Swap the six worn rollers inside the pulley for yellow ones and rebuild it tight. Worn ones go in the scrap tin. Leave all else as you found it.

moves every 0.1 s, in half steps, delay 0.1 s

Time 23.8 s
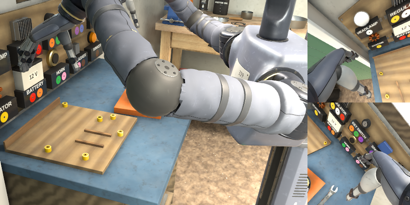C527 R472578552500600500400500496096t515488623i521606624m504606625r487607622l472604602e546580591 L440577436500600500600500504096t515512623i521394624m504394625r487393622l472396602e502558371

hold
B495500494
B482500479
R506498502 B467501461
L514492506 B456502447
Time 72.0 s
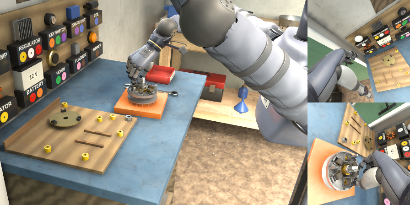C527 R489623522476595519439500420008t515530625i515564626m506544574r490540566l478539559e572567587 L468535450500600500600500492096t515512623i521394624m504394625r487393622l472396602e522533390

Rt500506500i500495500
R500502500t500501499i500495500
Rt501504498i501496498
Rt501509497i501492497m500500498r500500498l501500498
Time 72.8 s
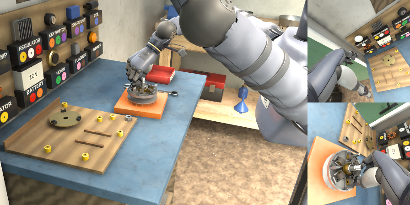C527 R489626522475595519440500420001t515536624i516560626m506544571r490540563l479539557e571569587 L468535450500600500600500492096t515512623i521394624m504394625r487393622l472396602e522533390

R500486500m500500497r500500497l500500498
R500468502t501508498i500492498m500500497r500500497l500500498
R504450510500508500500t501504499i500494498m500500497r500501498l500501498
R508442520500518500500m500500497e522474506
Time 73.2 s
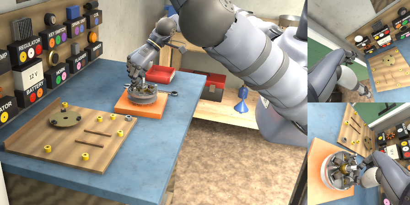C527 R489621522476595519439500420001t515536624i516560626m506544568r490540559l479539554e572568587 L468535450500600500600500492096t515512623i521394624m504394625r487393622l472396602e522533390

R518454542500534500500t501505499m500500499r499502500e536476512
R526474562500548500500i501495499
R530496576500560500500
R532512582500564500500t501508498i501494498
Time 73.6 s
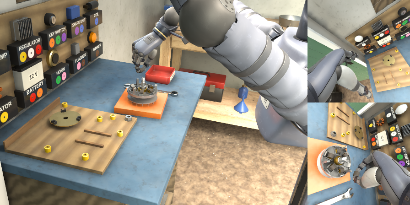C527 R493613533482595524420500441002t515535625i516560626m506544566r490542559l479540553e579564590 L468535450500600500600500492096t515512623i521394624m504394625r487393622l472396602e522533390

R530522584500566500500t501507498
R530530584502566498500t501508498i501493498
R532536582502566498500t501509497i501492497m500500499r500501499l500501499
R532540582500564500500t501510497i501490497m500500498r500501498e522510506
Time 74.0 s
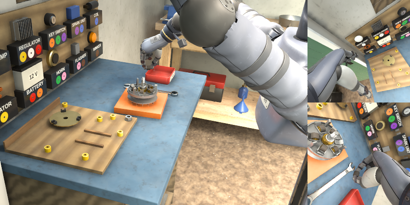C527 R501619551496595530401500485002t515535625i516560625m506544566r490542559l479540553e587567593 L468535450500600500600500492096t515512623i521394624m504394625r487393622l472396602e522533390

R530546582500564500500t501511497i501489497r500501498l500501499e518512506
R530548582502562500500i502488496m500501498r500501498l500501499e508516502
R528550574502558498500t502512496
R524548566500552498500
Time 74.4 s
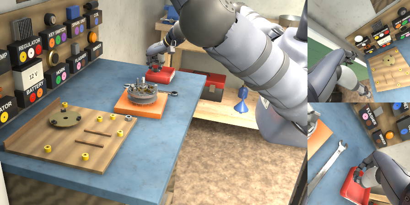C527 R508628569509595529405500531002t515535625i516559625m506545564r490543557l478542552e591571594 L468535450500600500600500492096t515512623i521394624m504394625r487393622l472396602e523533390

R520544554500542500500
R516540542502532500500t501508498i501492498
R510534526502520500500t500505499i500495499m500499501r500499500
R506526514500512500500m500499502r500499501l501499501
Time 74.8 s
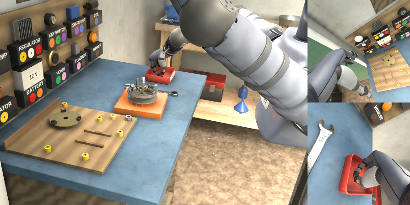C527 R512638579518595525418500557002t515535625i516560626m506545563r490543556l478542551e592574595 L468535450500600500600500492096t515512623i521394624m504394625r487393622l472396602e523533390

R502514506m500499502r500499502l501499502
Rt501506498i501494498m500500502
hold
hold
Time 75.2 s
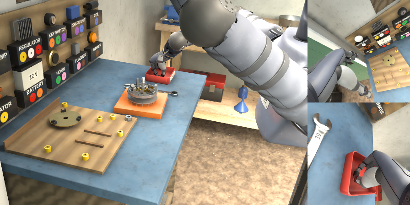C527 R513640581518595524420500560002t515535625i516560626m506544566r490542558l479541553e591575595 L468535450500600500600500492096t515512623i521394624m504394625r487393622l472396602e523533390

Rt501504499i501496499r500500501
R500500500500498500500t500501500i500499500r500500501
R500498500t500499500i500501500r500500499
R500494498500500500500t500498500i500502500r500500499
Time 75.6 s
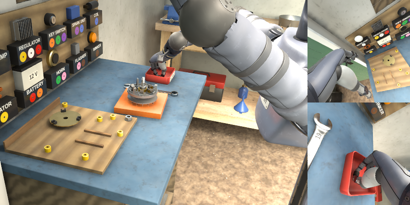C527 R513640581518595524419500559003t515534625i516561626m506544566r490542559l479541553e592575595 L468535450500600500600500492096t515512623i521394624m504394625r487393622l472396602e523533390

R498480492t500497500i499503500
R494464480500496500500t500496500i499504500
R488450456500488500500t500493500i499506500m500500502r500500502l500499502
R480440432500482498500r500500503l500498503e464472488
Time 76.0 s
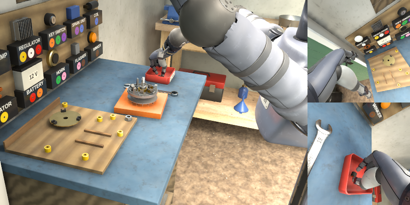C527 R512635578518595525418500558009t515530625i515564626m506544566r490542559l479541553e591574595 L468535450500600500600500492096t515512623i521394624m504394625r487393622l472396602e523533390

R474440414500478498500m500500502r500501504l500498503e450464482
R470442404502474500500m500500502r500500502l501499503e444464478
R470448398500472500500m500500502r500500502e440464472
R470454394500472500500m500500502l501500502e436462466
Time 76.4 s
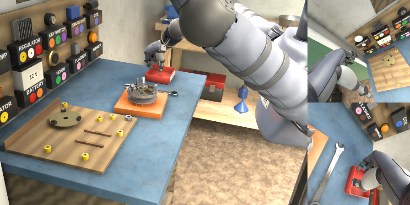C527 R506622559513595528409500543015t515526625i515568626m507544569r490542563l479539557e582567591 L468535450500600500600500492096t515512623i521394624m504394625r487393622l472396602e522533390

R468460392500472500500i500499500m500500502r500500502
R468470392500472500500m500500502r500499501l500500501
R470484398498472500500m500500502r500499501
R474500410498476500500m500500502e444486458
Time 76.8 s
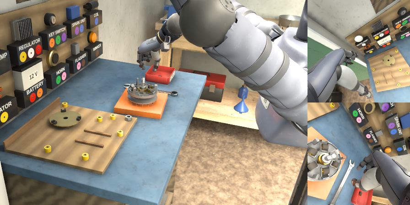C527 R499615536507595531403500523015t515526625i515568626m507544571r490542565l479539559e567560583 L468535450500600500600500492096t515512623i521394624m504394625r487393622l472396602e523533390

R482520440500484500500r500499501
R490530468500490500500m500500502
R496522488r500499501
R500508498
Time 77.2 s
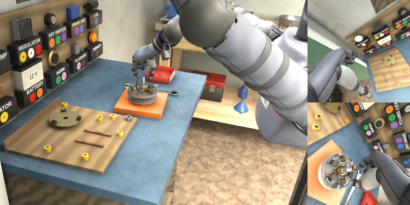C527 R495619525504595531401501512015t515526625i515568626m507544574r490541566l479539559e558559577 L468535450500600500600500492096t515512623i521394624m504394625r487393622l472396602e522533390

hold
hold
R500520500498490502500t500505500i501494500
R500540502498480502500t500506500i501493500
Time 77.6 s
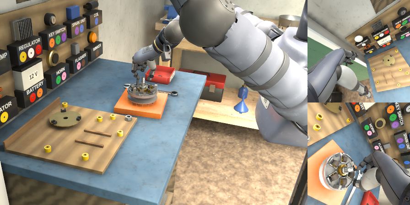C527 R495619524504595531401500511015t515526625i515567626m507544574r490540566l479539559e558560576 L468535450500600500600500492096t515512623i521394624m504394625r487393622l472396602e522533390

R500536504t500506500i501493500
R500518502t500506500i500493500
R500506500t500506500i500493500
R500504500t500502499i500495499
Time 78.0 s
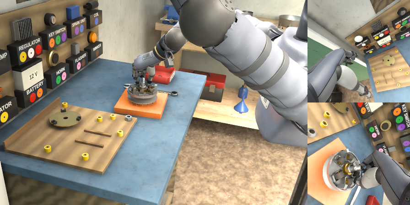C527 R495626525501595530400500503005t515532625i516560626m507544574r490540566l479539559e559564579 L468535451500600500600500492096t515512623i521394624m504394625r487393622l472396602e522533390

R500504502t501506498i501493497m500499499r500500499
Rt502510497i502490496m500500497r500500497l500501498
Rt502514496i502488495l501500497
Rt502513496m500500497r500500497l501501497
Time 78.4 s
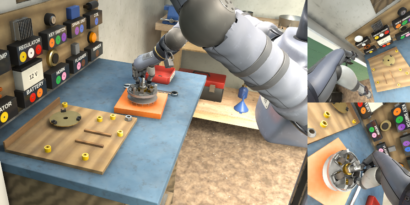C527 R495626525500595530400500503003t515533625i516557626m507544572r490540564l479539558e559564579 L468535450500600500600500492096t515512623i521394624m504394625r487393622l472396602e522533390

Ri502488496m500500497r500500497l501501498
R500500502m500500497r500500497l500500498
R502484502m500500497r500500497l500500498
R502468502
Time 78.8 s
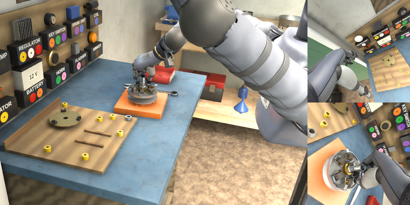C527 R495625525501595531400500503002t515534624i516558626m507544569r490540561l479540555e559564579 L468535450500600500600500492096t515512623i521394624m504394625r487393622l472396602e522533390

R502458504t501509498i501491497m500500497r500501497l500501498e510476500
R504458512500506500500t501506498i501494498m500500497
R514470536500518500500r499502499
R522486564500532500500m499500500r499501501l500500501
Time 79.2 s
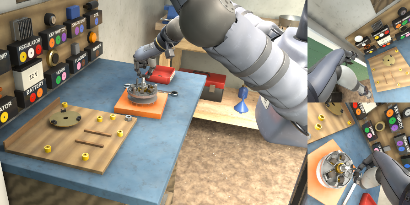C527 R496617527502595530400500506003t515533624i516558626m507544565r490541558l479540552e562560579 L468535450500600500600500492096t515512623i521394624m504394625r487393622l472396602e522533390

R530502590500544500500m500500501
R536512606500552498500e546514530
R540522612500556498500i501493498m500500501e550514530
R538528612500556500500t501508498i501492498e550518528
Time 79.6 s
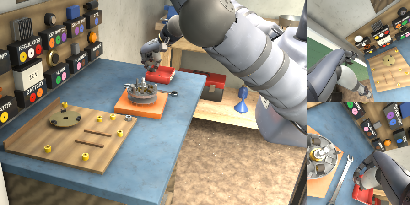C527 R503618547512595528408500539003t515533624i516558626m507544566r490542559l478540553e570562585 L468535450500600500600500492096t515512623i521394624m504394625r487393622l472396602e522533390

R538536610502556500500t501509498i501491497m500500499r500501499l500501499
R538542610502556498500t502511497i502490496m500500498r500501498
R536548602500550498500t502509498i502491497l500501499
R532552590500544500500t501508498i501493498
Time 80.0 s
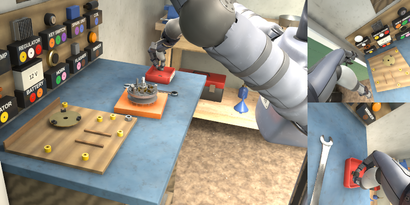C527 R512626570523595520431501573003t515533624i516557625m507544565r490542557l478541552e581567591 L468535450500600500600500492096t515512623i521394624m504394625r487393622l472396602e522533390

R526552572502536500500t501509498i501491498
R518550552502526500500t501506498i501494498e510510504
R510544528502514500500m500500501r500500501l501499501
R504532512500508500500m500500502r500499502
